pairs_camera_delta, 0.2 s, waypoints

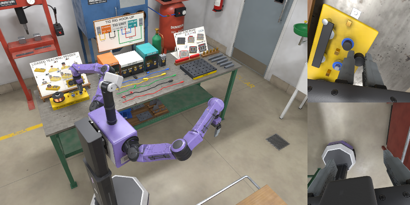R 353 171 1446, -1 76 65, 62 52 -59, 94. L -644 -116 2013, 1 76 65, 71 46 -54, 20. Base. Camera 2197, 0 -76 -65

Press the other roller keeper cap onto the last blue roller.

R: position x=+0 y=+0 z=+0 rotation rx=+0.0 ry=+0.0 rz=+0.0 | L: position x=-58 y=-1 z=-12 rotation rx=+0.2 ry=-0.3 rz=+0.2 grip=-20 | base forward=+0 left=+0 turn_left=+0.0
